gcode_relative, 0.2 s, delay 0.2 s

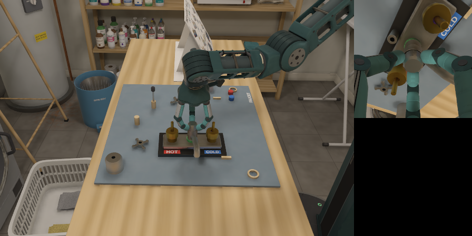R 525 259 97, 0 -1 -100, -25 97 0, 25, tips 0 -21 151, 18 10 152, -17 10 152. Base. Camera 390 1001 680, 19 -78 -60, -97 -25 1

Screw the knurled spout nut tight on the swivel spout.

G91 G1 X0.6 Y0.4 Z-0.1 A0.1 B0.1 C20.7 S25.2
M100 (thumb) 0.0 -1.7 1.9
M100 (index) 0.3 1.3 0.7
